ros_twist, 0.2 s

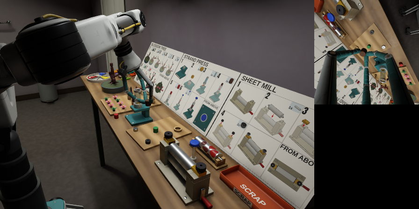R 544 -164 181, 34 4 -94, -47 87 -14, 12, tips 0 -28 198, 4 1 200, -4 1 200. Base. Camera 305 -928 533, 32 85 -42, 93 -36 0

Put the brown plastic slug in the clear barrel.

twist: {linear: {x: 0.024, y: 0.286, z: 0.022}, angular: {x: 0.01, y: -0.02, z: -0.08}}
gripper: {position: 0.018}
thumb: {thumb_x: 0.000, thumb_y: 0.000, thumb_z: 0.000}
index: {index_x: 0.000, index_y: 0.000, index_z: 0.000}
middle: {middle_x: 0.000, middle_y: 0.000, middle_z: 0.000}
cmd_vel: {linear: {x: 0.000, y: 0.000}, angular: {z: 0.00}}
